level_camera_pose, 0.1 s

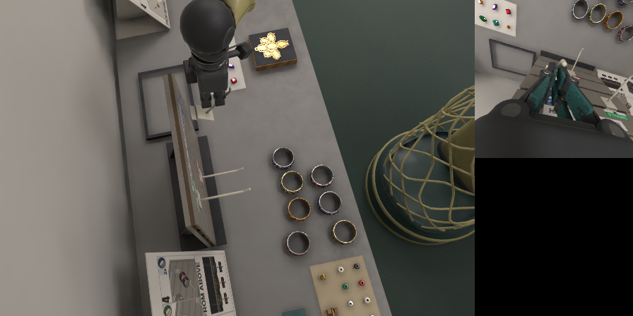R -86 709 393, -7 100 -1, 19 1 -98, 4. Base. Camera 1063, -4 94 34, 100 4 0
R479677348493600499519501402004 B500500500

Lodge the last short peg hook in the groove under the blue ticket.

R476677348493600499519501402000
